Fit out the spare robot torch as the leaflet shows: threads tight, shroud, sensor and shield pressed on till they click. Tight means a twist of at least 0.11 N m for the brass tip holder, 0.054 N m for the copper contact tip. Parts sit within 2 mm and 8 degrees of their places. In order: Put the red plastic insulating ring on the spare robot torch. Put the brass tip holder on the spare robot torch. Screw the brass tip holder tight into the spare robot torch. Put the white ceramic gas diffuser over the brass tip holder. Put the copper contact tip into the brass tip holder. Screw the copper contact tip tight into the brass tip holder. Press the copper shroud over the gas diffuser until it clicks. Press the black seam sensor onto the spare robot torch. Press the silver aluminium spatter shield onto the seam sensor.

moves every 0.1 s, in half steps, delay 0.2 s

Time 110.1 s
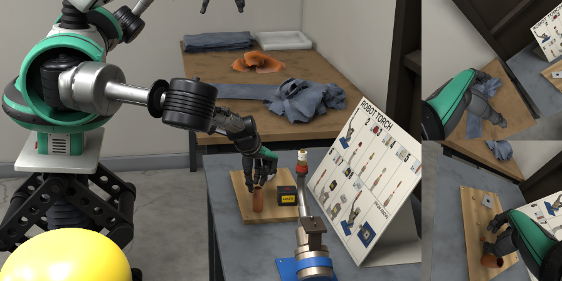C522 R524677606500600499554501584028t515525625i524568626m506568626r490540566l479539560e485591515 L505579710500600499400500492096t515512623i521394624m504394625r487393622l472396602e427593729

R500536500t500503500i500498500l500499500
R500534500t500501500i500499500m500499500
R498528500
R498520500
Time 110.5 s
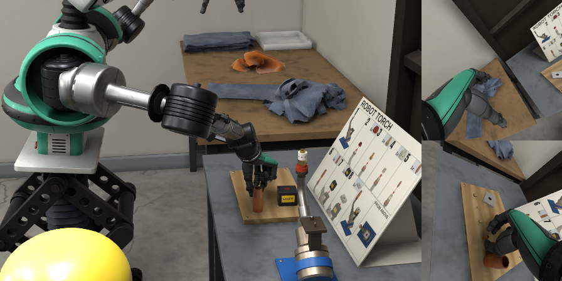C522 R524682606501600500554500584021t515529624i524565625m506565625r490540566l479539560e485594515 L505579710500600499400500492096t515512623i521394624m504394625r487393622l472396602e427593729

R498510500l500501500
hold
hold
Rt500504500i500496500m500497500
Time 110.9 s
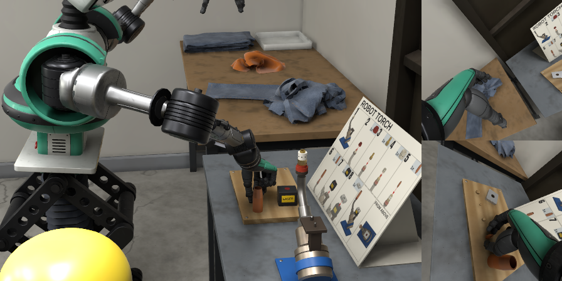C522 R524686606501600500554500584021t515529625i524565626m506565626r490540566l479539560e485597516 L505579710500600499400500492096t515512623i521394624m504394625r487393622l472396602e427593729

Rt500506500i500494500m500495500
R500500500i500494500m500494500
Rt500505500i500494500m500494500
Rt500505500i500494500m500494500
Rt500505500i500494500m500494500
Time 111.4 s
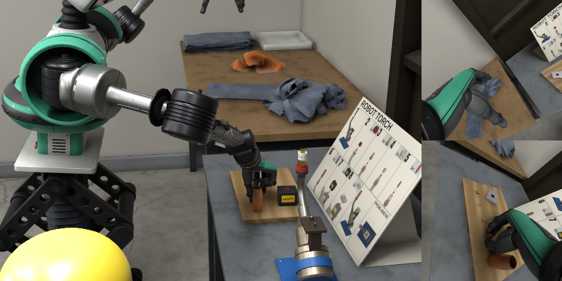C522 R524686606501600500554500584011t515534625i524559626m506561626r490540566l479539560e485597516 L505579710500600499400500492096t515512623i521394624m504394625r487393622l472396602e427593729

Rt500502500i500494500m500494500
Rt500504499i499497499m500499499
Rt501508497i499496498m500499498r500500498l500500498
Rt501510497m500499498r500500497
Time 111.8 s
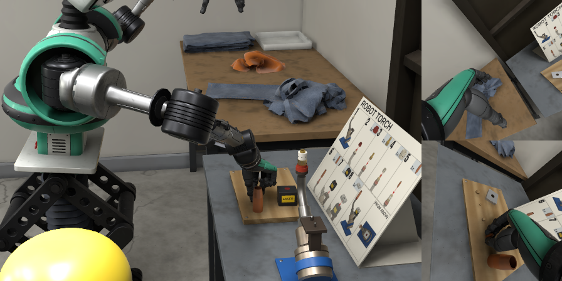C522 R524686606501600500554500584003t515536625i525554627m506554626r490540566l479539560e485597516 L505579710500600499400500492096t515512623i521394624m504394625r487393622l472396602e427593729

R500498500t501510497i499495498m500496499l501500497
R500484500i498494498m500496499r500500497
R500468500t501507498r500500497l501501498
R500448500i498495498m500497498r500500497l500500498e498464490
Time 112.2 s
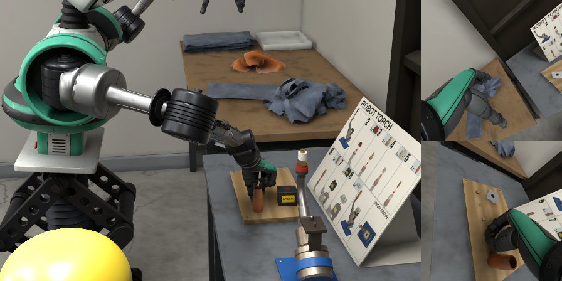C522 R524686606501600500554500584001t515539624i525554626m506554625r490540563l479539558e485597516 L505579710500600499400500492096t515512623i521394624m504394625r487393622l472396602e427593729

R496434499l500500498e495456487
R491412494m500498499r500501498l500500498e490446478
R486396488e482444469
R478384482e471442457
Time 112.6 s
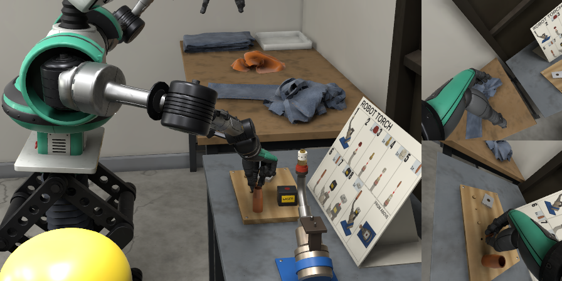C522 R524677606501600500554499584000t515538625i524554626m506553625r490540560l479540555e485591514 L505579710500600499400500492096t515512623i521394624m504394625r487393622l472396602e427593729

R471378477t501508497i499494498m500497498r499501499l500501499e462440450
R464376470502498502500t501509497m500496498r499501498e453444446
R463378464t501510497l500501498
R461380456i498494498r500501498
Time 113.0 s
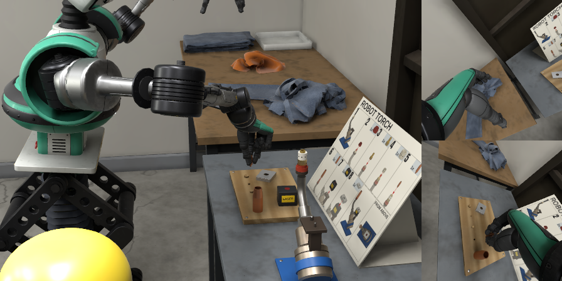C522 R521658603501600500554499584001t515538624i524554626m506554625r491541559l479540554e480580506 L505580710500600499400500492096t515512623i521394624m504394625r487393622l472396602e427593729

R462382450500498500500
R465384444
R469388435502498500500
R478394425
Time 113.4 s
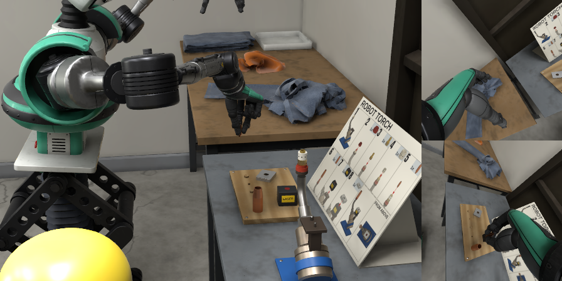C522 R512631594502600502554497584000t515539624i524554626m507554625r490542557l478541552e468573495 L505580710500600499400500492096t515512623i521394624m504394625r487393622l472396602e427593729

R488400417
R511410408500498502500e445508470
R532424400e455504478
R558448399500498502500
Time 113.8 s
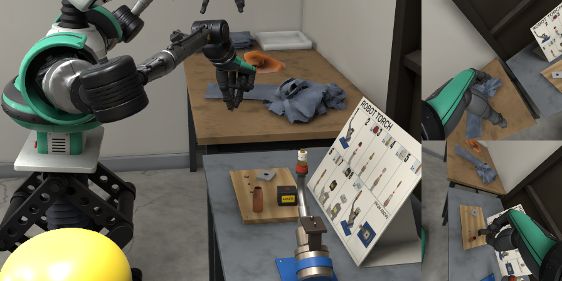C522 R508612582503600503553496585000t515539624i524554626m507554625r490542556l478541551e454573484 L505579710500600499400500492096t515512623i521394624m504394625r487393622l472396602e427593729

R579474404
R595504413500498502500
R600524426
R597542441
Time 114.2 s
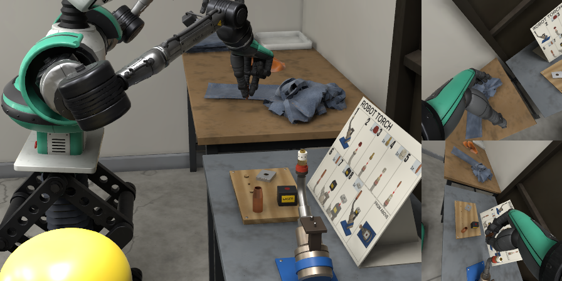C522 R518598561502600504552495585000t515539624i524554626m507554625r490542556l478541551e448575481 L505579710500600499400500492096t515512623i521394624m504394625r487393622l472396602e427593729

R585552455500500498500
R567560469
R551560478e523508512
R532558486e514504508
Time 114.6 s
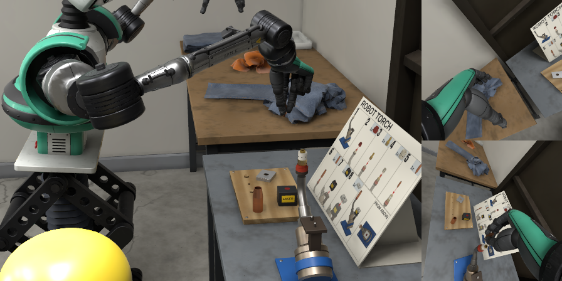C522 R537605548502600505551495586000t515539624i524554626m507554625r490542556l478541551e455576484 L505580710500600499400500492096t515512623i521394624m504394625r487393622l472396602e427593729

R519550492
R508536499
R502526500t501506498i499495498m499497499
Rr500500501
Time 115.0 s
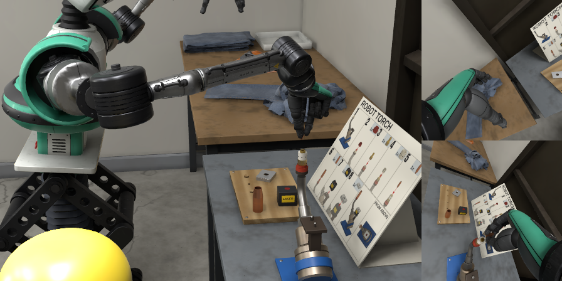C522 R545617545502600505551495586000t515539624i524554626m507554625r490542556l478541551e458577486 L505580710500600499400500492096t515512623i521394624m504394625r487393622l472396602e427593729

Rl500500501
Rt501507498
R500500500
hold
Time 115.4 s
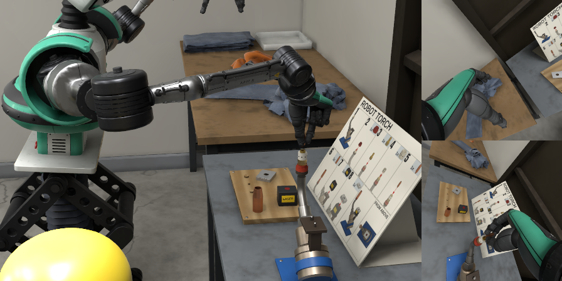C522 R545620545502600505551495586000t515538624i524554626m506553625r490542557l478541552e458578486 L505579710500600499400500492096t515512623i521394624m504394625r487393622l472396602e427593729

R500502500500500498500
R498506498501500494500
R498508498500500492500
R498506498
hold
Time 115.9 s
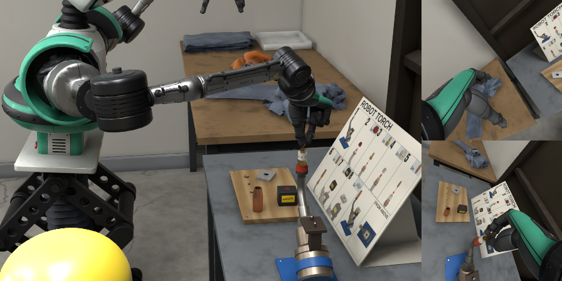C522 R545621545504600505551494586000t515539624i524554626m506553625r490542558l478541552e458579486 L505580710500600499400500492096t515512623i521394624m504394625r487393622l472396602e427593729

R500500500
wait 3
R500500500
R500502500
R500504500
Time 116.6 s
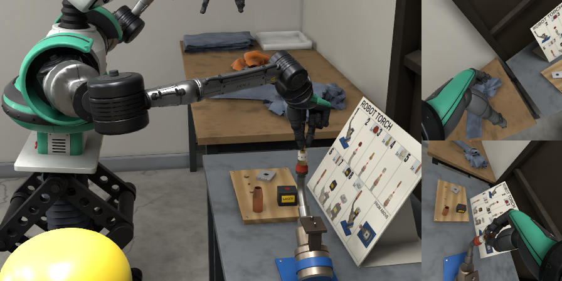C522 R545622545506600505551493586000t515539624i524554626m506553625r490542558l478541552e457579485 L505579710500600499400500492096t515512623i521394624m504394625r487393622l472396602e427593729

R500504500
R500504500
hold
hold
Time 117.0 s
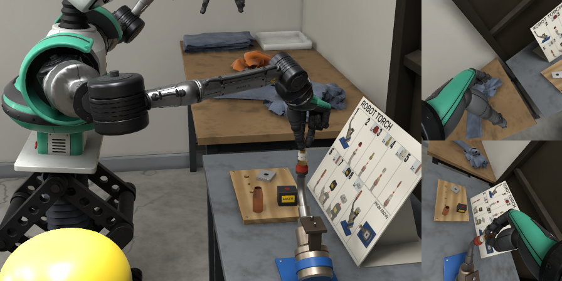C522 R545623545506600505551493586000t515538625i524554626m506553625r490542558l478541552e457579485 L505579710500600499400500492096t515512623i521394624m504394625r487393622l472396602e427593729

R500502500500534500500
R498502500500570500500
R496500503500588500500t501508498i498495499r500500501
R498500502500590498500t502508497i498494498
R501500504500590498500t502509497m500497498r500500499e503484504
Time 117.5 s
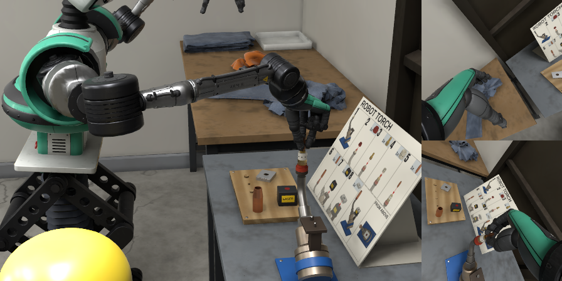C522 R545623545507600503569493572000t514539624i525554626m506553625r490542558l478541552e454579483 L505579710500600499400500492096t515512623i521394624m504394625r487393622l472396602e427593729

R501500504500594500500l501500499
R501500504500606500500r500501498
R501500506498616500500
R503500506498622498500
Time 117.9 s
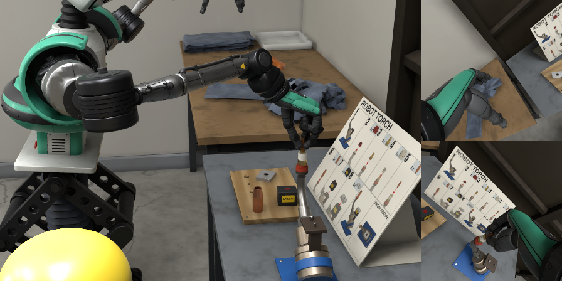C522 R544623545508600499598492518000t513539624i524553626m506553625r490542557l478541552e454577483 L505579710500600499400500492096t515512623i521394624m504394625r487393622l472396602e427593729

R503500506498626500500e597462594
R503500504498626500500
R503500504496626503500e582470611
R503502504496626503500e568458622
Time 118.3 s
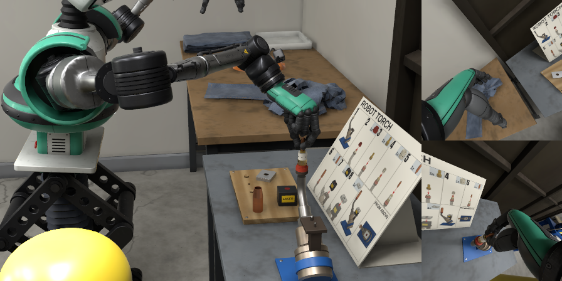C522 R545623546505600495580493441000t513539624i524553626m506553625r490543556l479541551e469571496 L505579710500600499400500492096t515512623i521394624m504394625r487393622l472396602e427593729

R504500501496626503500e554462622
R504500499498626502500e548488615
R502500500500608502500e538504593
R500500500500564500500
